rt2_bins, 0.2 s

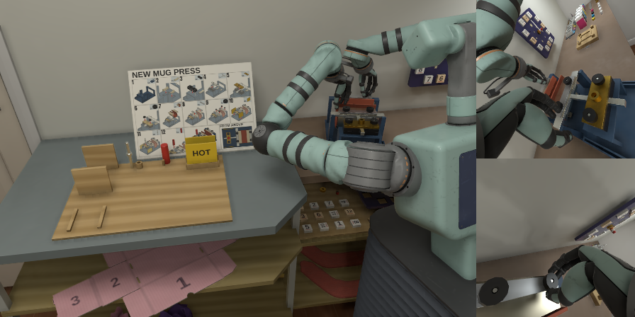R 617 -154 132, 0 0 -100, 22 -97 0, 19, tips 4 24 103, 19 54 105, 4 56 105. L 504 39 174, 0 1 -100, -45 89 0, 33, tips 13 -17 104, 18 -63 106, 3 -62 105. Base. Camera -401 745 688, 78 -30 -54, -38 -93 -3

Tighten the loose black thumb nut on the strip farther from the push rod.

0 128 128 128 128 128 128 184 128 126 128 128 131 128 128 129 128 128 128 128 128 128 128 149 128 128 128 128 128 128 128 128 128 128 128 128
